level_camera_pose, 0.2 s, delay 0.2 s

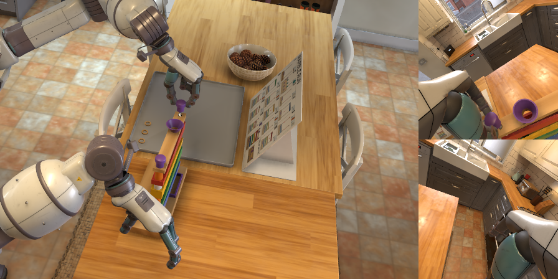R -12 1059 831, 0 100 0, 85 0 -53, 119, tips 21 -14 152, 30 130 154, 6 130 155. L 44 1023 1339, 0 100 0, -99 0 12, 12, tips 22 -34 153, 24 -78 155, 9 -56 79. Base. Camera 1345, 8 65 75, 99 -12 0
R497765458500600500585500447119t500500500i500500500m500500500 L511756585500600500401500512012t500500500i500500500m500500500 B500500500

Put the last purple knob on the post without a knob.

R497764458500600500585500448119 L511760585500600500401500511000t501488497i502512497
